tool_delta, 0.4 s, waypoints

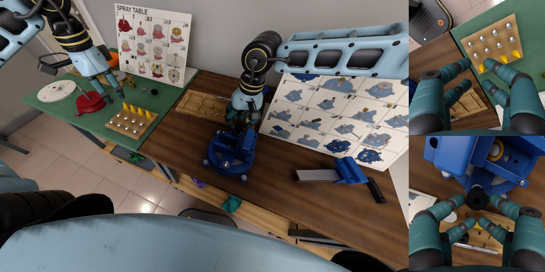R 120 362 304, 0 100 0, -100 0 -1, 32, tips 19 -24 130, 19 24 130, -19 9 127, -19 -9 127. L -277 273 335, 0 100 0, -66 0 75, 16, tips 19 17 131, 19 -16 131, -19 -16 131, -19 16 131. Base. Camera 455, 0 83 56, 100 0 0

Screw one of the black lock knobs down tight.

R509516500500500385492t500504501i500495501m500510504r500490504 L500500500t500499500i500500500m500500500r500500500 B500500500
